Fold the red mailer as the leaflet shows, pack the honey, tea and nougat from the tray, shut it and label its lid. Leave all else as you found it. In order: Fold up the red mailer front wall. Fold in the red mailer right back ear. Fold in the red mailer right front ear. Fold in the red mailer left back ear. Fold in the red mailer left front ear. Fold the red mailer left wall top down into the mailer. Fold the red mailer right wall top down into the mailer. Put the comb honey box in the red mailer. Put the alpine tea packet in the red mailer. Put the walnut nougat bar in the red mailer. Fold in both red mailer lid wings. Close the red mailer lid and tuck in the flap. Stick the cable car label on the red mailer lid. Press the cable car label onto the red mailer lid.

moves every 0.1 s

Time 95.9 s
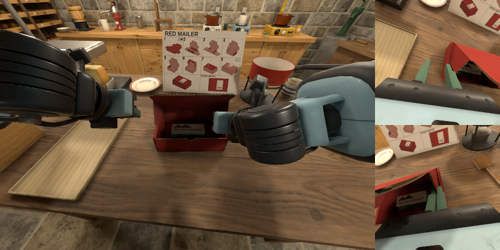C546 R526567323497562579600505499002e602512282 L457558317506579561599490503037e379516268 E500546

L504495498480498473500
L507495498479498470504
L507493498479498469500
L507492498478498468503
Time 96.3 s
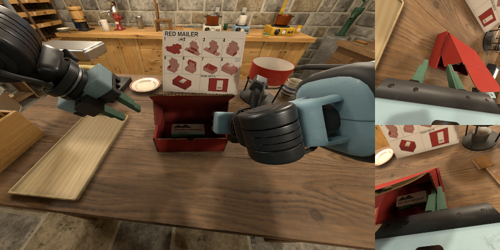C546 R526567323497562579600505500002e602512282 L459556316542584536586451515045e370525261 E500546

L507491497478498468500e487520487
L507490498478498469504
L506489498478498469500
L506488498478498469503
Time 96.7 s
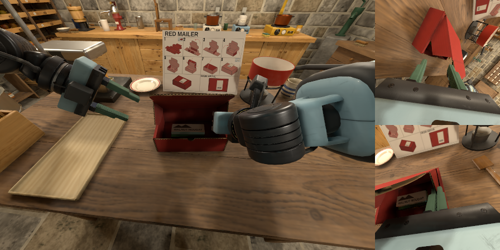C546 R526567323497562579600505500002e602512282 L462551315577562514554425538052e365534257 E500546

L505487499478498468500
L505486500478498468504
L504486500478498468500
L505486501480498470491
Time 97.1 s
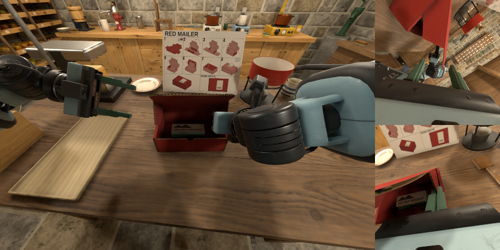C546 R526567323497562579600505500002e602512282 L464545315598522503515425564059e364545254 E500546

L515490501485499479500
L525494500492500488500e508509512
L520497499497500494500
L507500499499500498500
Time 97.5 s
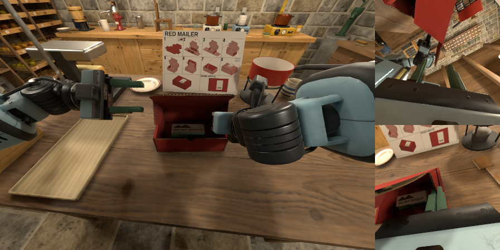C546 R526567323497562579600505500002e602512282 L471542316600500503498433574050e366550257 E500546

L500501500
hold
L502500500500500500488
L509500501
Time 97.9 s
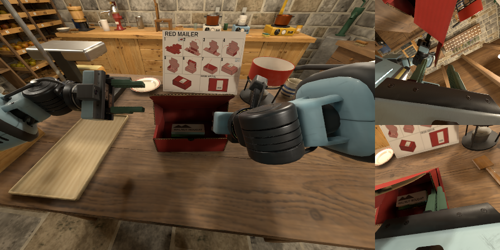C546 R526567323498562579600505499002e602512282 L471542316600500502498433575047e366551257 E500546

L516500502500500500478
L519500502500501500500
R501503501498501499514 L517500501500501500474
R501503502 L510501501
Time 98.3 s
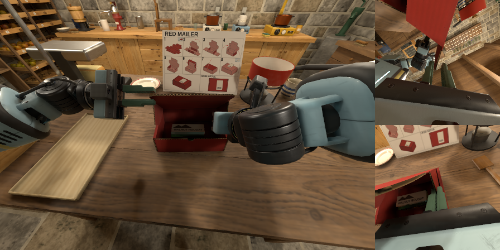C546 R526567323498562579600505500002e602512282 L478542316600500502499433574019e369551262 E500546

R501501501498502499514
R500489490497501499500e498487495 L501501500
R502480480495500499507e505488491
R515482485494499499500e522501486
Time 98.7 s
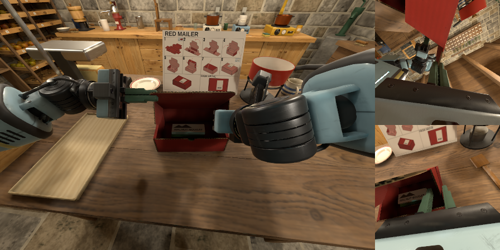C546 R526564319499565576600503498025e603509280 L480542316600499502498433574002e370551263 E500546

R530489497492498499508e536516481
R539492503491497498500
R539492504490495497510 L501501500500500501500
R523490503491486495500e528510476 L501502498504500501500
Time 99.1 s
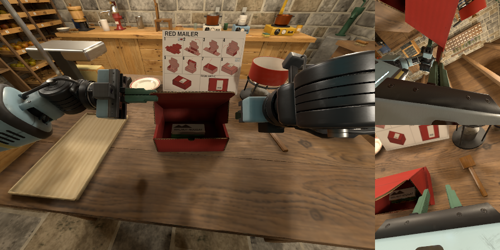C546 R541559319498574567600500503043e619514270 L479542316600499502498433574002e370551262 E500546

R506489503492477492511e516512488 L500504497510500501500
R496490503492471490500e507506495 L500507496518500500500
R494489502491468489511 L500509495525500500500
R493488502491467489500 L500511495531500500500
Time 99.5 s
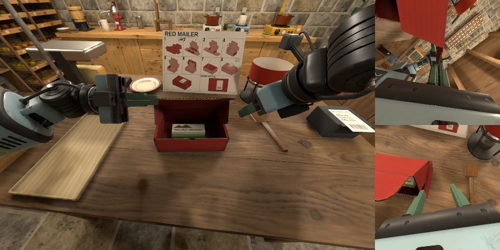C546 R542554320485583553590489543065e624517266 L480544314600500502499417555002e369554261 E500546

R493489502491467489511 L500512496534500500500
R493489502491466490500 L500513497536500500500
R495488501491466489511 L500513498536500500500
R496488501492467489500e484491512 L500513500535500499500
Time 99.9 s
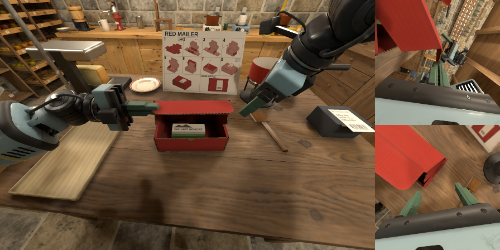C546 R539549320478592531555485582088e620516270 L480550313600500502500400507002e370561259 E500546

R495488501492467489510 L500512502534500499500
R490489501490468489500 L499510503530500499500
R483493502489470490500 L499508503524500499500e503509499
R469500503488479492500 L500505502514500500500
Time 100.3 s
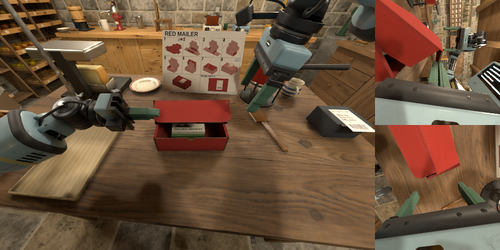C546 R535545321484598508508493599098e608512278 L480554313600500501501407464002e371567259 E500546

R456506503487489493500
R448511503486495493500 L499500500501500499500
R445512503487498494500e435499523
R444513503488500495500
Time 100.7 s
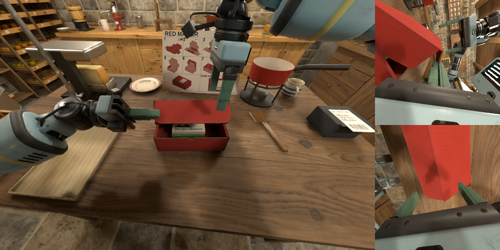C546 R516548321493599488497512599098e582511290 L480555314600500502501408460002e371567259 E500546

R446512503488500496500
R453510503489500496500
R463508503492500497500
R480504501496500499500 L500500500
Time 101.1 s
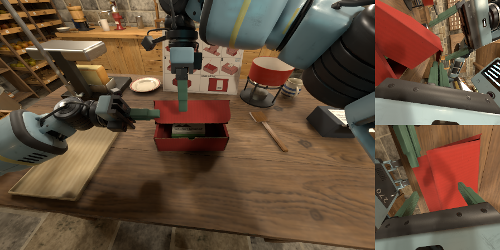C546 R493554322500595469498531595098e554515293 L480555314600500502501408460002e371567259 E500546

hold
hold
R500500501
hold
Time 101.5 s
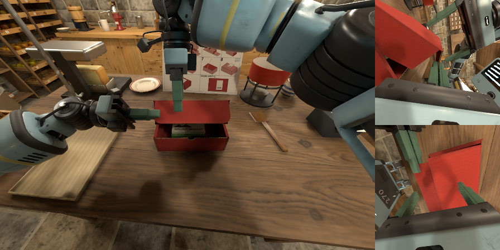C546 R491554322500595468498532595098e552516293 L480555314600500502501408460002e371567259 E500546

hold
R501505500502500500492 L500500500501500500518
R501509500504501500500 L497500500
L483500500
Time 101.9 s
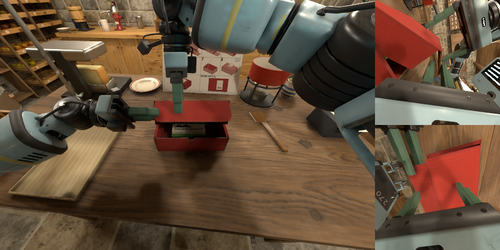C546 R491556322500596471499529596090e554516294 L479554314600500501501409459020e371567259 E500546

R500502501 L470502502501500500500
L471505511510504505500
L481508521520508510496
L490511528526510513500
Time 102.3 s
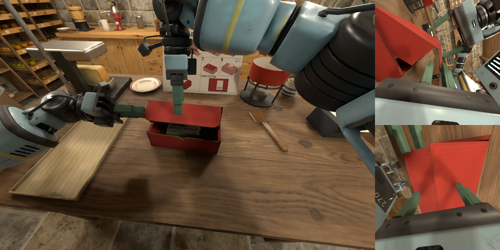C545 R491556322500596472499528596090e555516294 L469556318600508497505416446016e370566258 E500546

L494513531528511515497
L495513532529511516500
L495512533530511516500
L494512533530511516500
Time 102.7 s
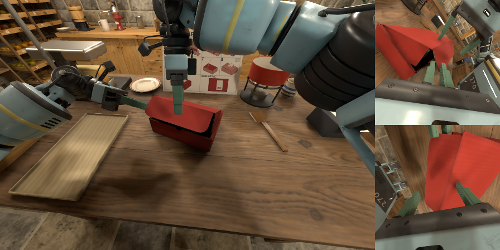C546 R491556322500596472499528596090e554516294 L466560330595530489509443418014e380562271 E500546

L494514535529510516494
L498520539527509514500
L505526542523508512494
L517533538513505507500
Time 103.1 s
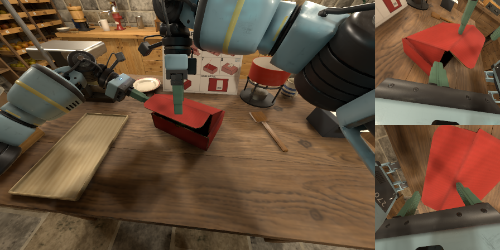C546 R491556322500596472499528596090e554516294 L464568346584554493503483402000e391558282 E500546

R500501499501500500497 L530536529505502503500
R500506498508500500500 L541532516
R501511496515499499492 L544525504e523508508
R501515497520499500500 L537524492
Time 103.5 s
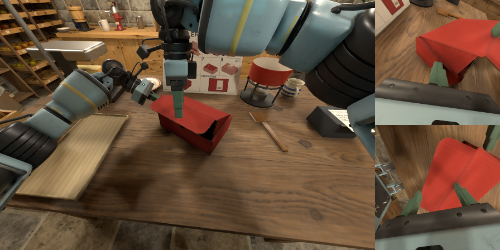C545 R492558321501599483499517599078e559514294 L479580357581558495500491400000e405560289 E500546

R501517500523500500491e523487495 L524516487
R500514501523500500500 L511505489
R500512502521500500491
R501510505518500500500
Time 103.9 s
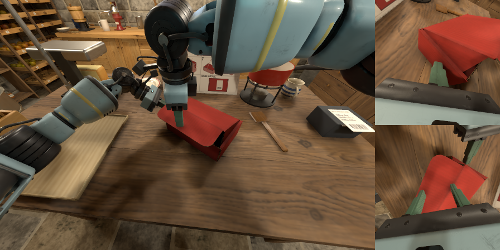C545 R491564321500598518499482598060e567509292 L485584353581559496501491400000e405562288 E500546

R501508507515500500492
R501506507511500500500
R500505506508500500496
R500504505505500500500
